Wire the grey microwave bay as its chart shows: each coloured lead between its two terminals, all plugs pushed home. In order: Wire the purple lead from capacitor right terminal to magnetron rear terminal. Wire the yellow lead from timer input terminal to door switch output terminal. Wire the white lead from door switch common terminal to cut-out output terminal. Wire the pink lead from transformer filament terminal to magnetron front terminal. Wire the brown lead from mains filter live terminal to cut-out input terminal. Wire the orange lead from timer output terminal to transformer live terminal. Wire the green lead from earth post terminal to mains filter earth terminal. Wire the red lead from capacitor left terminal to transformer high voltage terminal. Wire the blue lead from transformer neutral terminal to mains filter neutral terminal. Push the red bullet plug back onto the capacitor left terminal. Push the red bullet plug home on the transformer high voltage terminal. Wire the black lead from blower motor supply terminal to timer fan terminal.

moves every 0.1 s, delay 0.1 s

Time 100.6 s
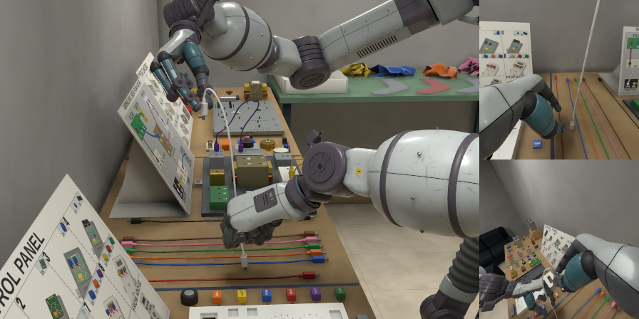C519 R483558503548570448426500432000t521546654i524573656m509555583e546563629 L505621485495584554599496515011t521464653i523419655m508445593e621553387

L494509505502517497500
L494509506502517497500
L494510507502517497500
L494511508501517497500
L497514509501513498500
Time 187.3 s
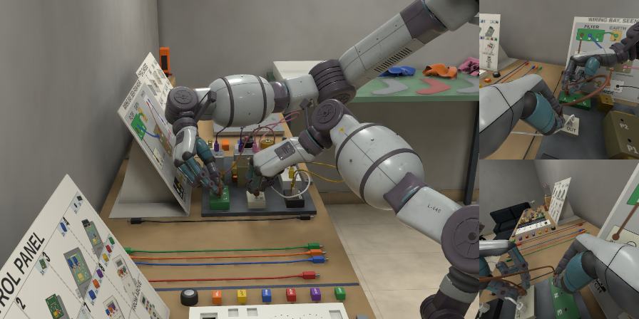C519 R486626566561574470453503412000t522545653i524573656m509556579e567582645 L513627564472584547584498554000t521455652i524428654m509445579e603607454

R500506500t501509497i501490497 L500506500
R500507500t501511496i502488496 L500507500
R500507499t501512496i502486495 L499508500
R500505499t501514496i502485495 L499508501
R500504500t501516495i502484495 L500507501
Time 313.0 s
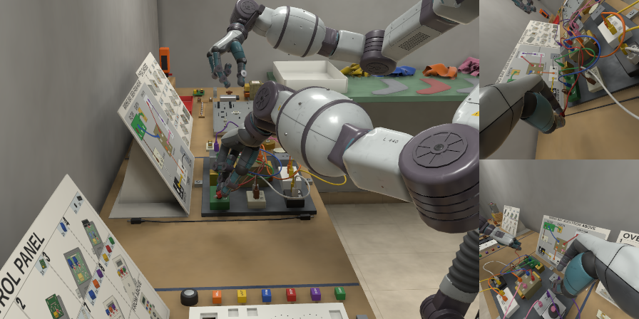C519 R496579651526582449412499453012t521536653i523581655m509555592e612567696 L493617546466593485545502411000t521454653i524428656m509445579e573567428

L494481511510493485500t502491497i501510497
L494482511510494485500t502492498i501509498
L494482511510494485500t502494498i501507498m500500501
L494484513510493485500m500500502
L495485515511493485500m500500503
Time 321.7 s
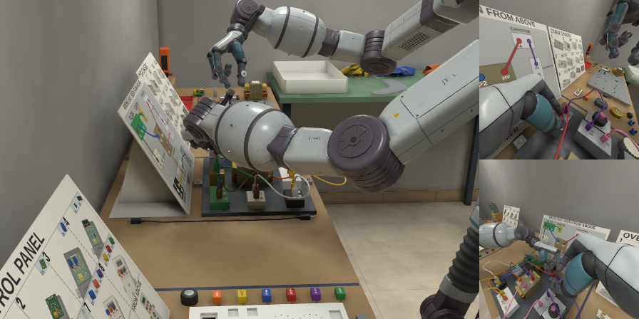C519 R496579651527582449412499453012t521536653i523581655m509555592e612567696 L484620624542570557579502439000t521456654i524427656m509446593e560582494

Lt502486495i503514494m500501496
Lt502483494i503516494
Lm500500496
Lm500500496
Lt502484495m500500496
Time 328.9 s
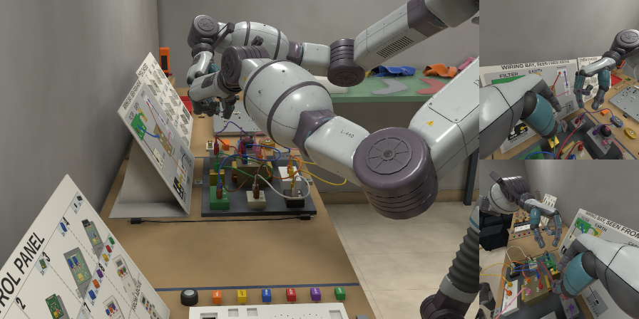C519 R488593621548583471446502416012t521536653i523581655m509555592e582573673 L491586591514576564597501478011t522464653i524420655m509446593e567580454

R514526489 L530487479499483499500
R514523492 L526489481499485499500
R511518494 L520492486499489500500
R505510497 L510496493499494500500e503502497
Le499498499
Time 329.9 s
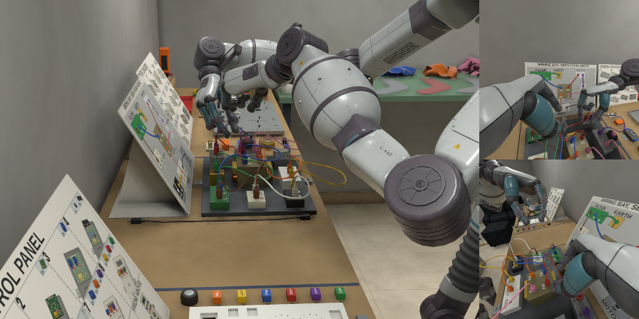C519 R494605616549583472447503415012t521536653i523581655m509555592e587578673 L504580581497577564600500505011t522464653i524420655m509446593e575586450

R500499500 L501501501
hold
L500501500
hold
hold
R505506497500501500500
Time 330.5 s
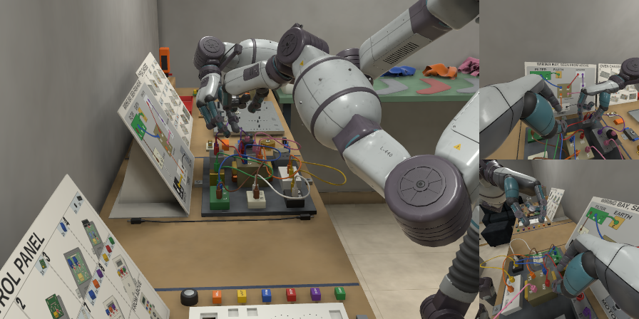C519 R494605616549583472447503415012t521536653i523581655m509555592e587578673 L504581581497577564600501505011t522464653i524420655m509446593e575586450

R509513495500502500500
R512516494500503500500
R511515495
R510515495
R509516495
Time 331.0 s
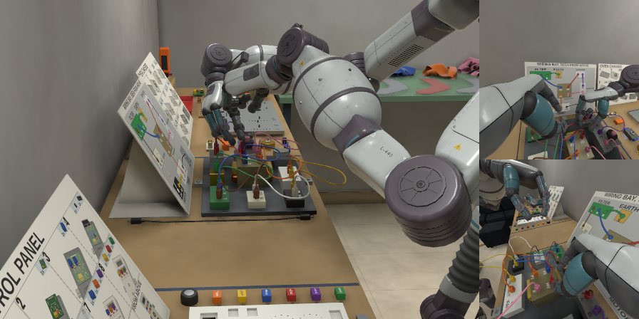C519 R498611614548583471445503417012t521536653i523581655m509555592e593581674 L504581581497577564600501505011t522464653i524420655m509446593e575586450

R507513495501501500500
R505510497
R504505498
R503504499
hold
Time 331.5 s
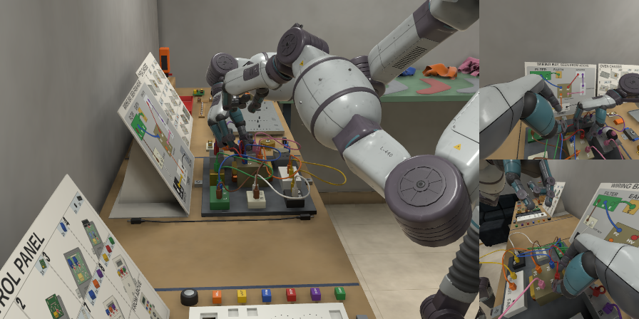C519 R502617612548583471444503417012t521536653i523581655m509555592e596584674 L504581581497577564600501505011t522464653i524420655m509446593e575586450

hold
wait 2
Rt500502500i500497500
Rt500505500i501494500
hold
Rt500505500i501494500
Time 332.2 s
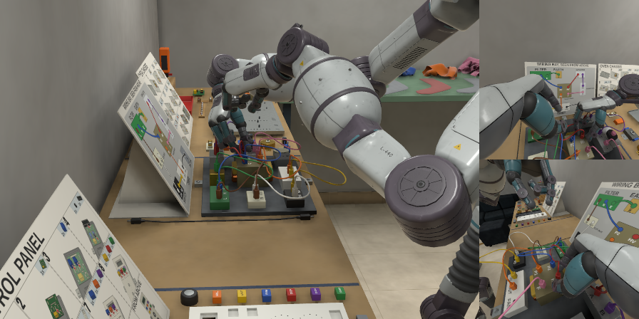C519 R502617612547583471444503417007t521539653i524577655m509555592e597584674 L504581581497577564600500505011t522464653i524420655m509446593e575586450

Rt500504500i501494500
Rt500504500i501494500
Rt500504500i500499500
Rt500505499i500494498
Rt501511497i502487496m500499497
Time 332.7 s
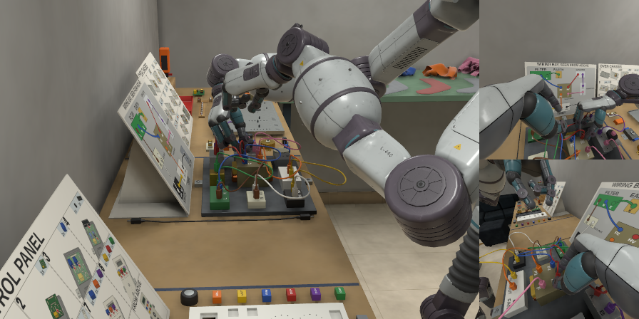C519 R502617612547583471444503417000t521543654i524572656m509555592e597584674 L504581581497577564600501505011t522464653i524420655m509446593e575586450

Rt501517495i503481494m500499496
Rt501517494
Rt502518494i503482493m500500496
Ri503482493m500500496
Rm500500496
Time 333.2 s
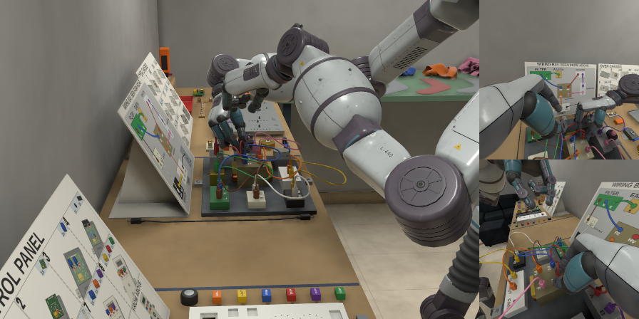C519 R502617612547583471444503417000t521544653i524570655m509554586e597584674 L504581581497577564600500505011t522464653i524420655m509446593e575586450

Rm500500496
hold
Rm500500496
hold
R499501500
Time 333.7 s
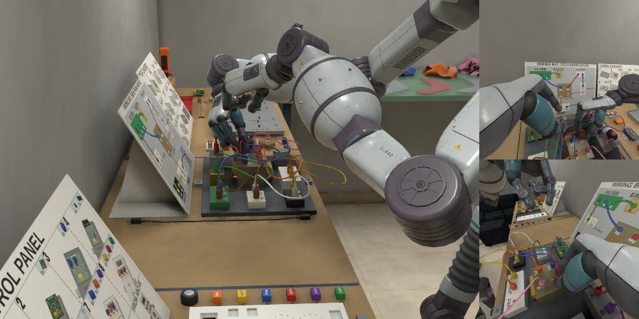C519 R502617612547583471444503417000t521544653i524570655m509554581e597584674 L504581581497577564600500505011t522464653i524420655m509446593e575586450

Rm500501498
hold
hold
R500501499501500501500
hold
R500502499
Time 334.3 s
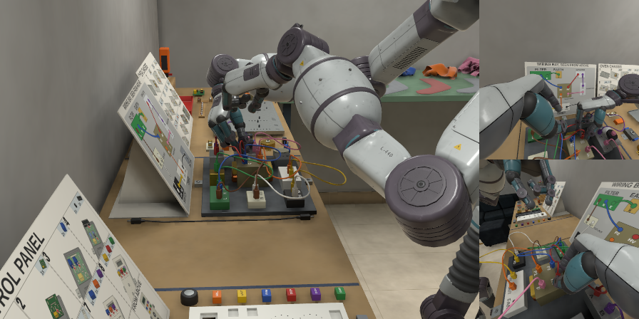C519 R502617612547584472444503417000t521544653i524570655m509555579e597584674 L504581581497577564600500505011t522464653i524420655m509446593e575586450

R500504499501500500500
R500505500
R501506500
R501507500
R501507499
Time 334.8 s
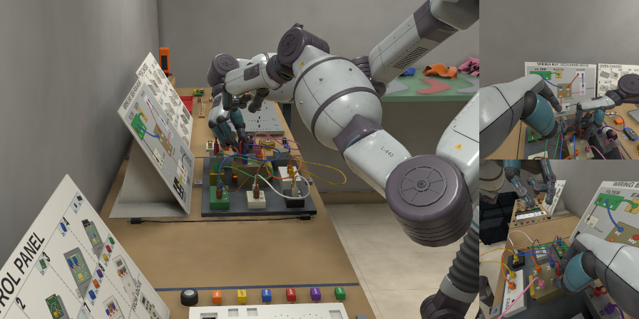C519 R502618612547584473444504417000t522544653i524570655m509555579e597584674 L504581581497577564600500505011t522464653i524420655m509446593e575586450

R500504500
R500502500
hold
hold
hold
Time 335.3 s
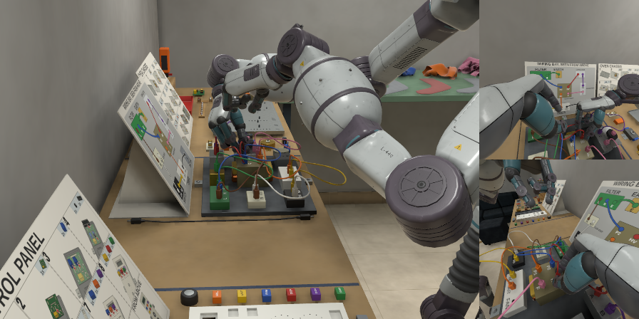C519 R502618612547584473444504417000t522544653i524570655m509555579e597584674 L504581581497577564600500505011t522464653i524420655m509446593e575586450

hold
Rm500501500
Rt501512496i502489496m500500502
Rt500501499i500501499m500500505
Rt500493500i499510500m500499512
Rt500492500i499511500m500499510
Rt500492500i499510500
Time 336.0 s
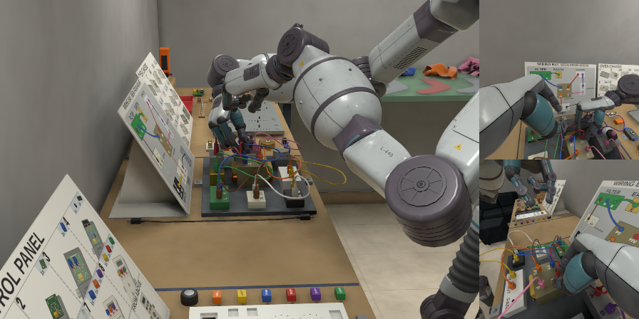C519 R502619612547584473444504417004t522540653i524575655m509554587e597584674 L504581581497577564600500505011t522464653i524420655m509446593e575586450

Rt500497500i499504500m500500503
Rm500500502
Ri500499500
hold
hold
R494488504 L499499492499501500500
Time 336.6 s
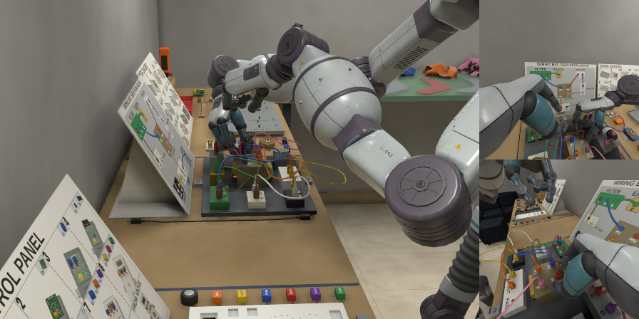C519 R502619612547584473444504417012t522535653i523581655m509554593e597584674 L504581581497577564600501505011t522464653i524420655m509446593e575586450

R487475508 L499498484498503500500
R480462511 L498496475497504500500
R478457511 L498497470497505499500
R477453513 L497495468497505499500
R481455509501500502500 L497495468497505500500e504482470
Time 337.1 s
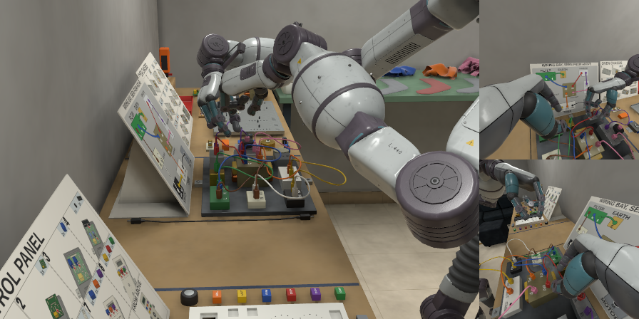C519 R492599617547584473444504417012t522535653i523581655m509554593e587576674 L503579568501580560600500497011t522464653i524420655m509446593e576580438

R495470489504500507500 L498496469497505500500e505481470
R510487465507500512500 L498496469497505500500
R515498450509500514500 L498494468497505500500
R512500445509500514500 L498495467497505500500
R507501442508500514500 L497496467497505500500
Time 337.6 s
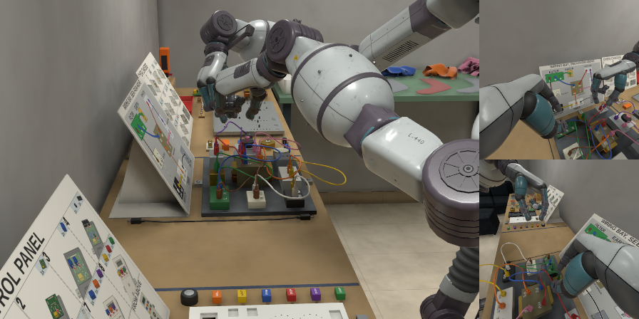C519 R494592600529594484443504418012t522535653i523581655m509554593e587576674 L502577551506583555599501488011t522464653i524420655m509446593e580571423

R505503442508500514500 L496496468497505500500
R505503443508500514500 L497496469496505500500
R506502444508500515500 L498495469496505500500
R505502444509500515500 L498495468497505500500
R502503444509500515500 L498495468497505500500
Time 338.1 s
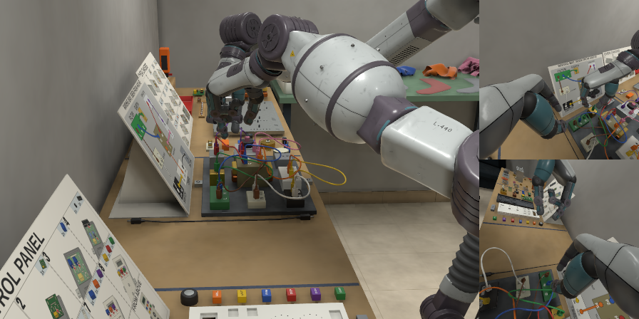C519 R495593574506600499442502418012t522535653i523581655m509554593e583581667 L501575536510587549598500480011t522464653i524420655m509446593e584564414

R494507448509501516500 L498496468497505500500
R485510454510501516500 L497496469497505500500e510482481
R475514462510500516500 L497496469497505501500
R467516470510500517500 L497495469497505501500
R460519480510501516500 L498496469497505500500
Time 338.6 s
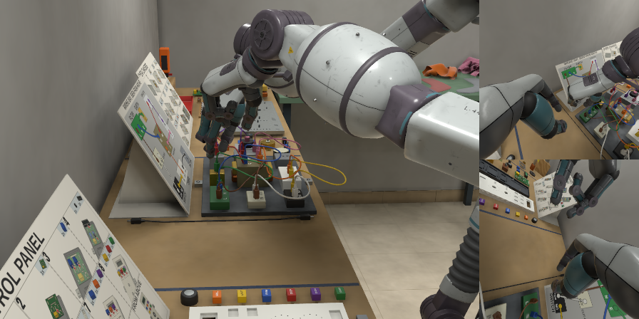C519 R484598549475595519441500419012t522535653i523581655m509554593e572586647 L500573517513590543595500470011t522464653i524420655m509446593e592554402

R455521487510501516500 L498495469497505501500
R452522491510500515500 L498496468497505501500
R451524493510500515500 L498496469497505501500
R450524493509501515500 L498495468497505501500
R452526494509501514500 L498496468496505501500
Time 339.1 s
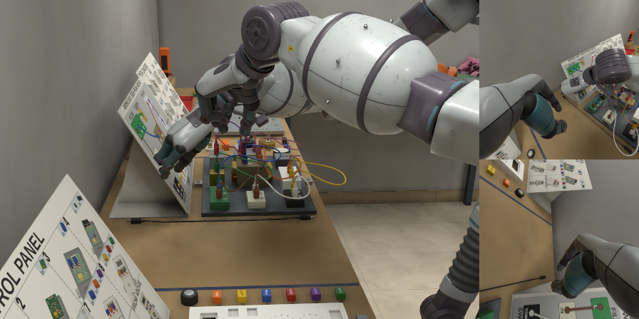C519 R458609543453581535439499421012t522535653i523581655m509554593e566586634 L499570500515592536592501461011t522464653i524420655m509446593e598547395

R459533497508500512500 L498496469497505501500
R468541500506500509500 L498496470497504501500
R481542503503500505500 L499496474497504501500
R491535504 L499496480498503500500
R497521504 L499498489499502500500
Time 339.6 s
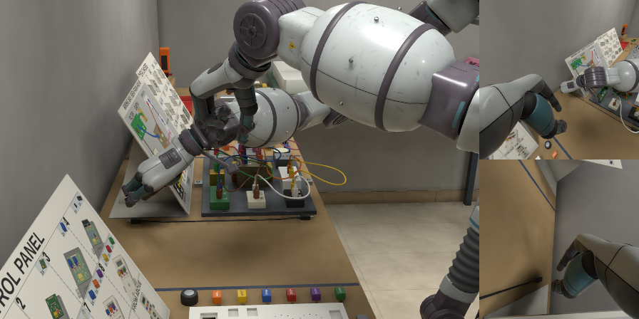C519 R443625543444571543439499421012t522535653i523581655m509554593e565589625 L498568486515594530589500455011t522464653i524420655m509446593e602543391

R500509503
hold
hold
hold
hold
hold
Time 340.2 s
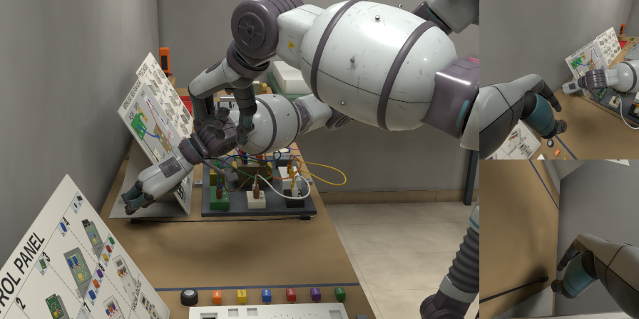C519 R443629543443571542439499421012t522535653i523581655m509554593e566590624 L498568484516594530589500454011t522464653i524420655m509446593e603543391

L499500500
hold
hold
hold
R494506504
R488511508
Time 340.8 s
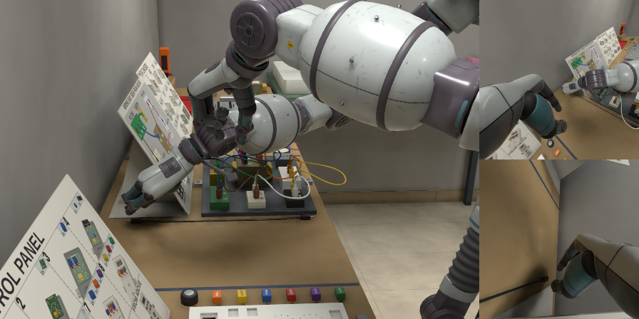C519 R442630544443571542439499421012t522535653i523581655m509554593e566590624 L498568484516594530589500454011t522464653i524420655m509446593e602543391

R487515509500499500500
R489515507
R493514505e498498500
R496510503
R498507502
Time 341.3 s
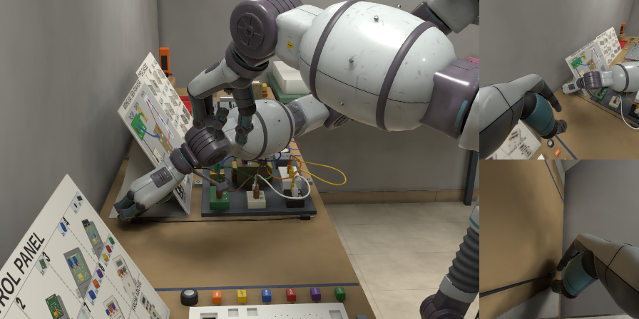C519 R437636547443571542440499420012t522535653i523581655m509554593e565589624 L498568484516594530589500454011t522464653i524420655m509446593e602543391

R500506500
R500506500
R500506501
hold
Rt504501500
R499505501t505501500
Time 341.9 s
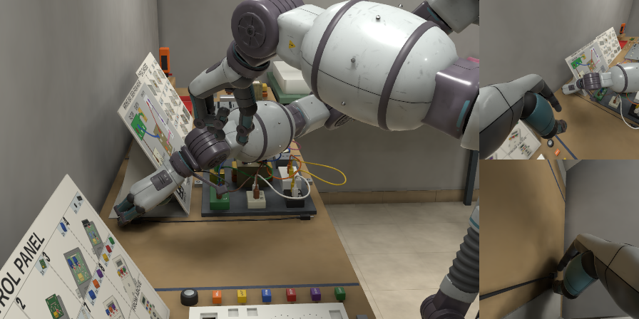C519 R437638547443570542440499420012t518535653i523581655m509554593e565589623 L498568484516594530589500454011t522464653i524420655m509446593e603543391

hold
Rt506501500
R499503500
R500501498t507501501
R500500492t508501501
R500501486
R501501483t505502500
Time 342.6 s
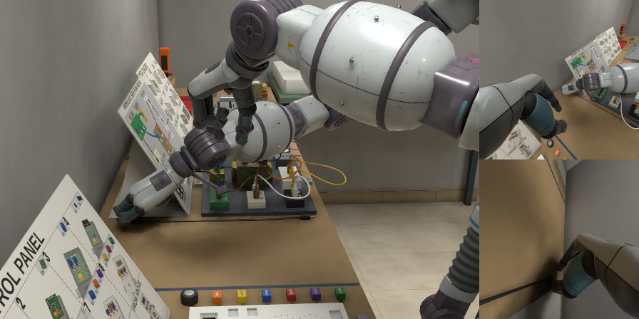C519 R437638544443571542440499420013t522534654i523580655m509554593e565590621 L498568485516594530589500454011t522464653i524420655m509446593e602543391

R501501483
R501501483t503503499 L500500500
R501501484
R501501487
R501501491t502501500
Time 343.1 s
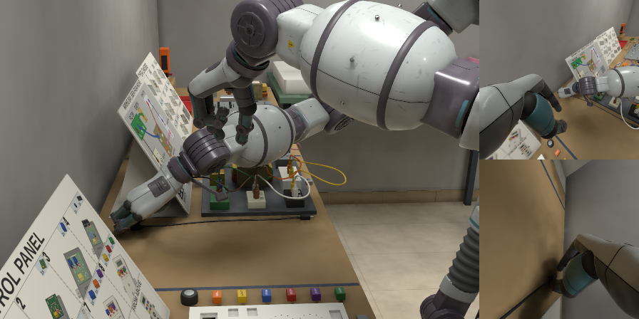C519 R437638537443571542440499420011t523536653i523580655m509554593e564590615 L498568484516594530589500454011t522464653i524420655m509446593e602543391

hold
Rt501501500
hold
hold
Rt501501500
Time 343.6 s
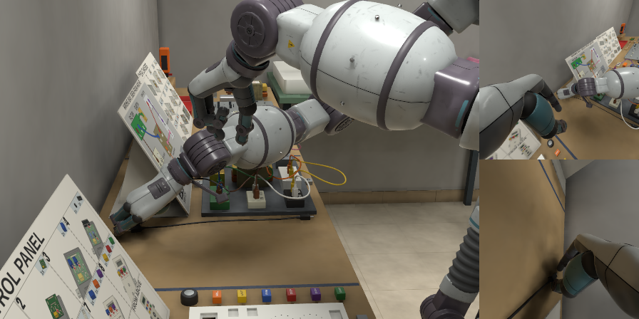C519 R437638535443571542440499420011t523536653i523580655m509554593e564590613 L498568484516594530589500454011t522464653i524420655m509446593e602543391

R500497500500499501500t500501500
R502490500500497501500
R505487501500493500500t499499500
R509489502500488500500
R513493503500484499500t499499500
R514495504499482499500t499499500
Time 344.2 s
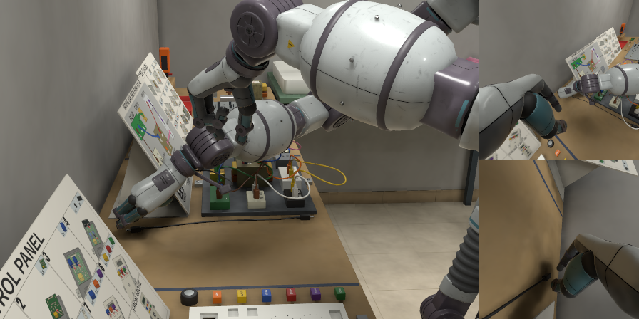C519 R440633535437570534451499413011t522536653i523580655m509554593e563588624 L498568484516594530589500454011t522464653i524420655m509446593e602543391

R512494504499482500500
R513495503500482499500
R512496503500484499500
R508496503499488499500
R505499502499492499500
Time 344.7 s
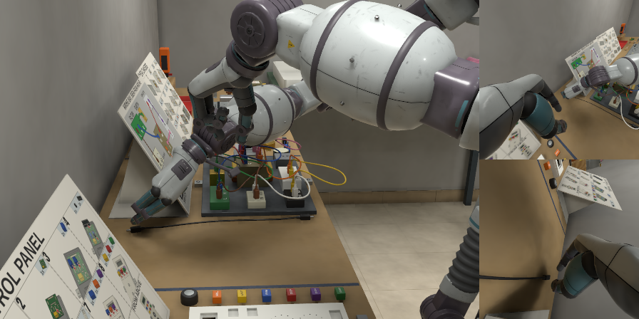C519 R446630535430570516477499403011t522536653i523580655m509554593e562580638 L498568484516594530589500454011t522464653i524420655m509446593e603543391

hold
hold
R500500500
hold
hold
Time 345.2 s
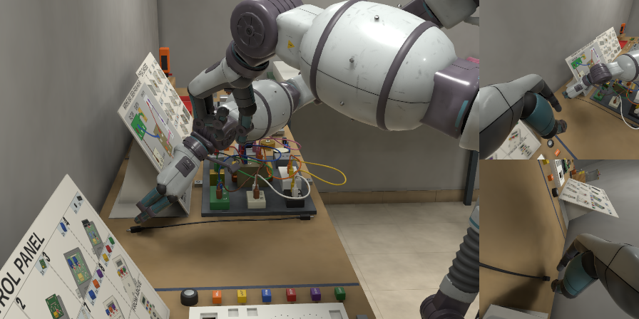C519 R447629535430570510484498401011t522536653i523580655m509554593e561577641 L498568484516594530589500454011t522464653i524420655m509446593e602543391

R504500504500492499500
R506500507501484499500e484463524
R504500509500483500500e480454523
R502504508499484499500e480455516
R495508506500489499500e482466505
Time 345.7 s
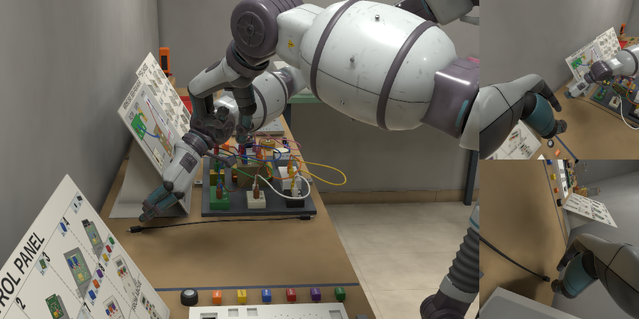C519 R450629537429570496504499400011t522535653i523580655m509554593e554561650 L498568485516594530589500454011t522464653i524420655m509446593e602543391

R488514504500495499500e486482493
R488517499
R490513499
R496510499
R499507500
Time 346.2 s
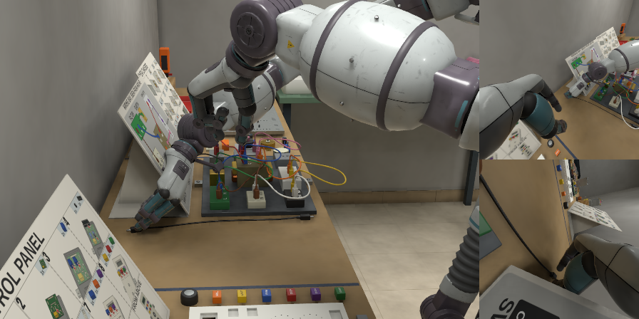C519 R445636537430571491511499401011t522535653i523580655m509554593e550558645 L498568484516594530589500454011t522464653i524420655m509446593e602543391

R500505501
R500504500
R500504500
hold
hold
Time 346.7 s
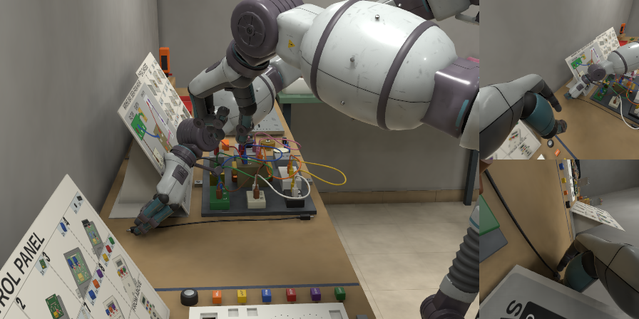C519 R445638537430571491511499401011t521535653i523580654m509554593e550558645 L498568484516594530589500454011t522464653i524420655m509446593e602543391

Rt500502500i500499500
Rt500505500i500497500
hold
Rt500505500i500496500
Rt500504500i501496500
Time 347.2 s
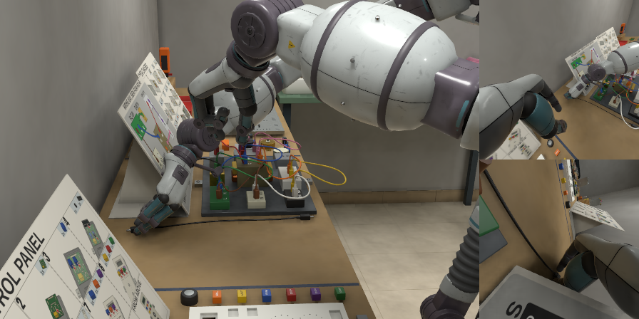C519 R445638537430571491511498401006t521540653i523578655m509554593e550558645 L498568484516594530589500454011t522464653i524420655m509446593e603543391

Rt500504500i501495500
Rt500504500i501494500
Rt500504500i501494500
Rt500504500i501492499
Rt500500499i501495499
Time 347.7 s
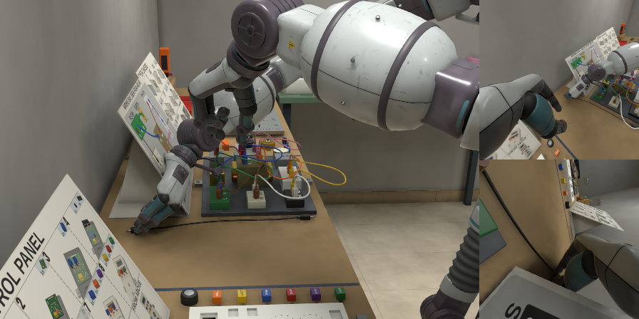C519 R445637537430571491511498401000t522545653i523576656m509554593e550558645 L498568484516594530589500454011t522464653i524420655m509446593e603543391

Rt500504498i501492497m500500499
Rt501508497i502488496m500500496
Rt501510497i502486496
Rm500500496
Rm500500496
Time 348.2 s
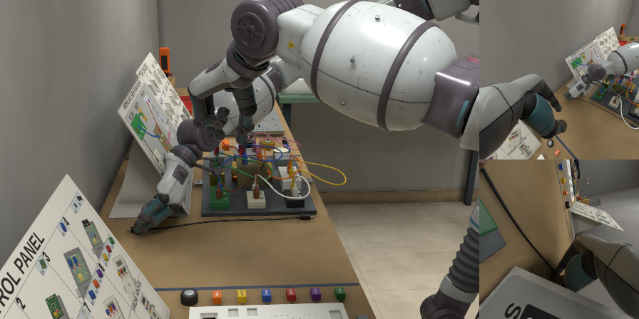C519 R445637537430571491511498401000t522547652i524574656m509554589e550558645 L498568484516594530589500454011t522464653i524420655m509446593e602543391

Rm500500496
Rm500500496
R499501502501500499500m500500496 L499501501
R496490502501503495500 L499503505
R493476501502505491500m500500496 L499506509
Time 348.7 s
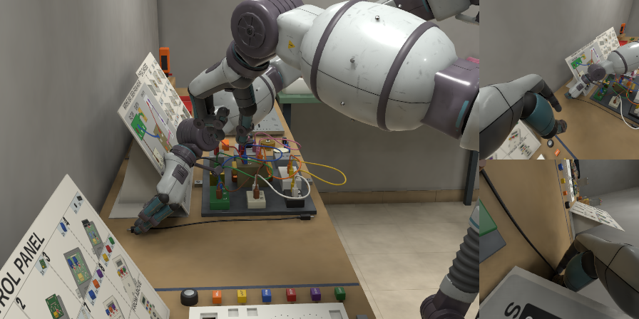C519 R445637537431572491511498401000t522546652i524574656m509555583e550558645 L498568485516594530589500454011t522464653i524420655m509446593e602543391

R492461499501507488500 L499508513
R496455499501509484500e485470497 L500510515
R499454501501510483500m500501498e486468498 L500512517e494505505
R500453502500510483500e488469499 L500511517
R504455504499510483500e491472501 L500511517
